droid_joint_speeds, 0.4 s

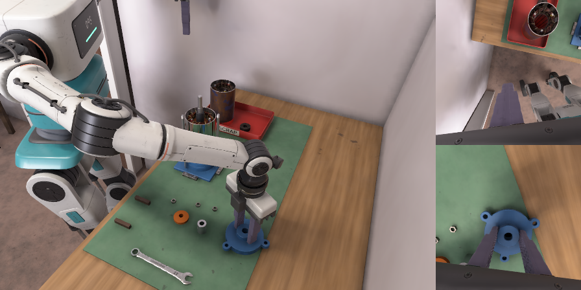R joints 91 42 -118 58 -74 67 -21, 569 -395 37, 0 0 -100, 55 -84 0, 43. L joints 128 59 -107 112 -67 98 45, 392 274 302, 0 0 -100, -12 -99 0, 0. Torso joints 385. Base. Camera 471 -867 737, 3 76 -65, 100 -2 2

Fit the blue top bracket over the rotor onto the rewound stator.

[0.11, 0.05, 0.00, 0.14, -0.03, 0.06, 0.08, 0.74, 0.01, 0.01, 0.00, 0.01, 0.00, 0.00, 0.00, 1.00, 0.000, 0.000, 0.000, 0.000]
